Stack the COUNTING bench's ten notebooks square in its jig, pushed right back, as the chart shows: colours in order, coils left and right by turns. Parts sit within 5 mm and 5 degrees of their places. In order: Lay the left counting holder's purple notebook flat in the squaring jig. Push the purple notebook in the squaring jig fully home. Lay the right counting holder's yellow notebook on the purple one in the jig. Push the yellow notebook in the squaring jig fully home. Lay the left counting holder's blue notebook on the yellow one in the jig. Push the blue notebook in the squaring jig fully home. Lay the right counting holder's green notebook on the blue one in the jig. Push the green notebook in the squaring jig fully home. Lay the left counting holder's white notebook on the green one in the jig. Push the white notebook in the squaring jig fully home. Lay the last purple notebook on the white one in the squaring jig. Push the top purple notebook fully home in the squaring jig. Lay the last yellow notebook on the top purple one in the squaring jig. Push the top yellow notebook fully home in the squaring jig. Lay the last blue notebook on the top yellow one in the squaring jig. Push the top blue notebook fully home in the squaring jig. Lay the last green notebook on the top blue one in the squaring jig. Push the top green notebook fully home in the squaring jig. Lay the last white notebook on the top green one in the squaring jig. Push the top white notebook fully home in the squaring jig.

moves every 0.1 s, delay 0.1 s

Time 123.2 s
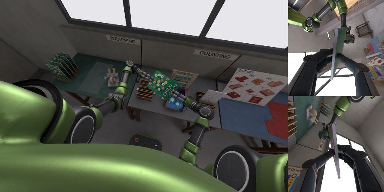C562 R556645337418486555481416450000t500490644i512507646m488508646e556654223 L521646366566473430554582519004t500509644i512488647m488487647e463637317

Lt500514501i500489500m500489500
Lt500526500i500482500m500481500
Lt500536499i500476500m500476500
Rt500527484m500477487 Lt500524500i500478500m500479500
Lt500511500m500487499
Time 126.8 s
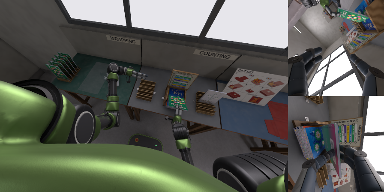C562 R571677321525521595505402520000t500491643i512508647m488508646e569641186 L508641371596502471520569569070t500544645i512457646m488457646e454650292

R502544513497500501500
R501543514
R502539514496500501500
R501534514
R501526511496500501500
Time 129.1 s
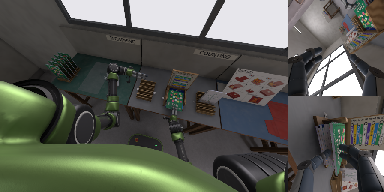C562 R573704327524527593507404527021t500479645i512517646m488516646e564647197 L508641370596502471520569569070t500544645i512457646m488457646e454650291

R514486492
R511488506500500500500m500501500
R509493518
R508497524
R507499523
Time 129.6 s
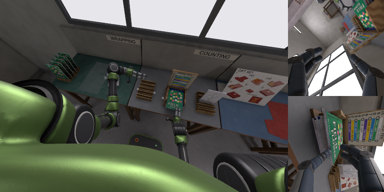C562 R578700325524528593507404527022t500480645i512519646m488518646e560645195 L508641371596502471520569569070t500544645i512457646m488457646e454650292

R505499517
R503499510
hold
hold
hold
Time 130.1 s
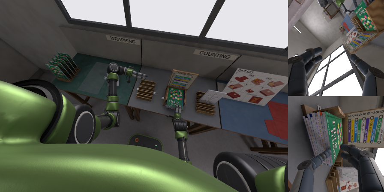C562 R579700331524528593507404527022t500480645i512519646m488518646e559648200 L508641371596502471520569569070t500544645i512457646m488457646e454650292

hold
R500498499t500499500i500502500m500502500
R500496495501501501500t500499501
R503491489502506504500t500499501 L500499499
R509485485502513509500
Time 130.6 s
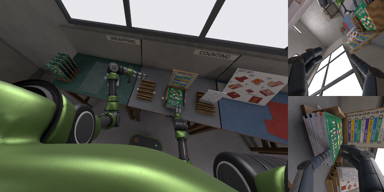C562 R579700331524528593507404527024t500479645i512520646m488520646e559648200 L508641371596502471520569569070t500544645i512457646m488457646e454650292

R518478487504523515500
R529473493505532521500
R538470501507539525500
R544469509508544528500
R547470515508546529500
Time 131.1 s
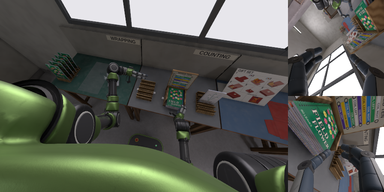C562 R588692327545531584533407516025t500478646i512521646m488520646e558647199 L508641371596502471520569570070t500544645i512457646m488457646e454650292

R549470519508547530500
R550470520509548530500
R551471521509548530500
R551471521509548530500
R552470522508548530500
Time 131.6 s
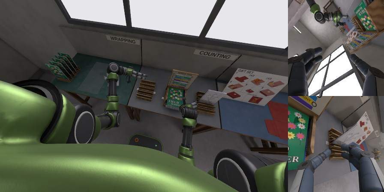C562 R607681333573548549564428474025t500478646i512521646m488520646e559653218 L508641370596502471520569569070t500544645i512457646m488457646e454650291

R552470522508548530500
R553469522508548530500
R553470521508548530500
R554469521508548530500
R554470521508547531500
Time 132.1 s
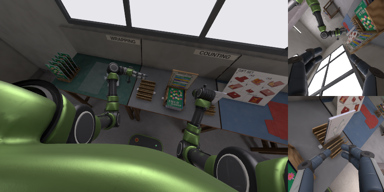C562 R627671341567574509555459427025t500478646i512521646m488520646e569653249 L508641370596502471520569569070t500544645i512457646m488457646e454650291

R554470521508547531500
R554471522508547531500
R553473522508547530500
R549480519508543528500
R543488516507538524500
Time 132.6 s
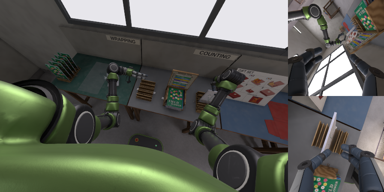C562 R647660349528595486511483402025t500478646i512521646m488520646e590641275 L508641370596502471520569569070t500544645i512457646m488457646e454650291

R532501510505529519500
R521510505504520513500
R511515501
R504514499
hold
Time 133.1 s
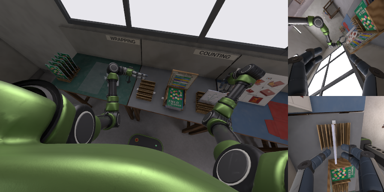C562 R659661354498599488476487404025t500478646i512521646m488520646e603631281 L507641370596502471520569569070t500544645i512457646m488457646e454650290

R499505499
hold
hold
hold
hold
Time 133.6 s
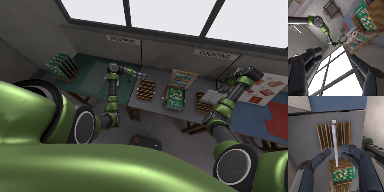C562 R660663354497599488475488404025t500478646i512521646m488520646e603631281 L507641370596502471520569569070t500544645i512457646m488457646e454650291

R498508499t500506499i500496500m500496500
R498517499
R497523499t500506499i500496500m500496500
R498522498t500505500i500496500m500495500
R498517498t500504500i500496500
R499513498t500504500i500496500m500496500
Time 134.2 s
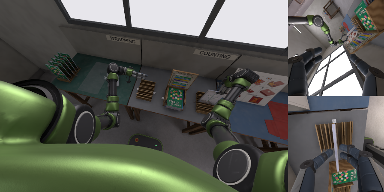C562 R659669354497599488475488404014t500485645i512517646m488516646e602633280 L507641370596502471520569569070t500544645i512457646m488457646e454650291

R499508498t500505500i500496500m500495500
Ri500496500
R499502499t500504500i500496500m500495500
R499502499t500499500i500495500m500500499
R499501499t500506497i500496498m500495498
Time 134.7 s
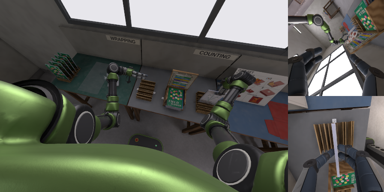C562 R659673354497599488475488404005t500490646i512511647m488511647e601634279 L507641370596502471520569569070t500544645i512457646m488457646e454650291

R499498499499500500500t500518491i500488494m500486494
R499491499t500528483i500480489m500478489
R499482499t500529481i500477488m500476488
R497467498500498498500
R493454496499495496500t500527482
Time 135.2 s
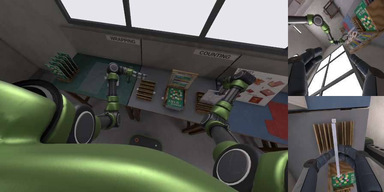C562 R659672353497599487475487404000t500492644i512510646m488510646e601633279 L507641370596502471520569569070t500544645i512457646m488457646e454650290

R483446492498487491500t500527483
R473445488496479486500i500477488
R459455482493469479500
R450467477491461473500
R443481473489456469500
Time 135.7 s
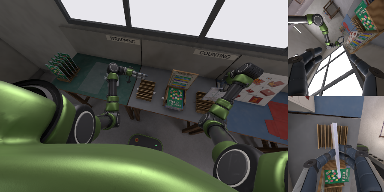C562 R653653351513598485492486401000t500493644i512510646m488510646e597635280 L507641370596502471520569569070t500544645i512457646m488457646e454650290

R440491471489453467500
R440499469488452466500
R440504468488452466500
R441508467488452466500
R441509467489452466500
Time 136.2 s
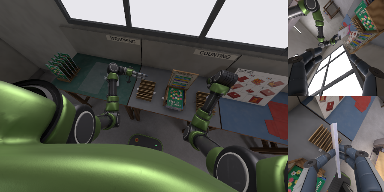C562 R632649340560580495540465415000t500493644i512510646m488510646e576649264 L508641370596502470520569569070t500544645i512457646m488457646e454650291

R442511466489452466500
R442511467489452466500
R443511468489452466500t500526484i500476487m500475487
R443512470489452467500
R443513473490451467500
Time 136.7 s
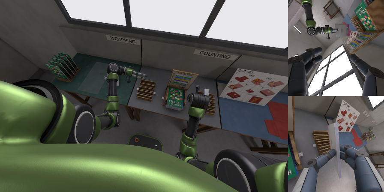C562 R610653329581548533559431457000t500493643i512511646m488510646e561654228 L508641370596502470520569569070t500544645i512457646m488457646e454650291

R443515476491451468500
R442519479491450468500
R442523483491450469500
R445527486491453472500
R450529489492458476500t500525485i500475486m500474486
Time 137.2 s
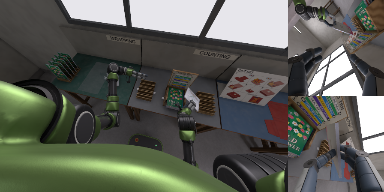C562 R587659322559524577536407502000t500493643i512511646m488510647e564645194 L508641370596502471520569569070t500544645i512457646m488457646e454650291

R461526491493467482500
R472521493495476487500
R484513495
R492506497
hold
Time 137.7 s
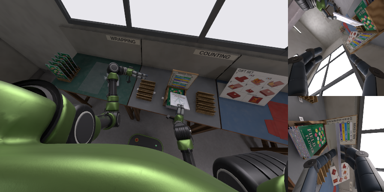C562 R571668319526521594507402520000t500493643i512511646m488510647e569640185 L508641371596502471520569569070t500544645i512457646m488457646e454650292

R499500499500499499500t500524486
hold
hold
hold
R500506500501501500500
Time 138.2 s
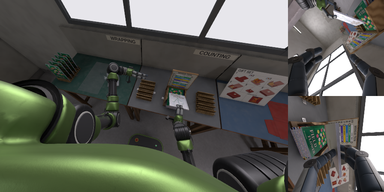C562 R570669319525521595505402521000t500493643i512511646m488510647e569640184 L508641370596502471520569569070t500544645i512457646m488457646e454650291

R500514502
R501529505500501500500
R503541508499501500500
R505550513498501500500
R507553516497501501500
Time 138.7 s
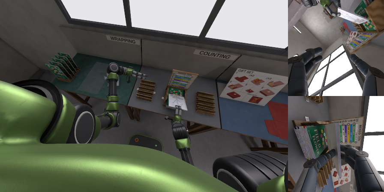C562 R571678321526522594505402521000t500493643i512511646m488510647e569641186 L508641371596502471520569569070t500544645i512457646m488457646e454650292

R508550517496500501500
R508544516496500502500
R507534513496500501500
R505524510497500501500
hold
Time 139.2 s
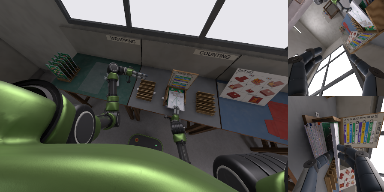C562 R574696328526526593506403525000t500492645i512509645m488509646e564646195 L508641370596502471520569569070t500544645i512457646m488457646e454650291

R501506502
hold
R500501499499500501500
R500500499
hold
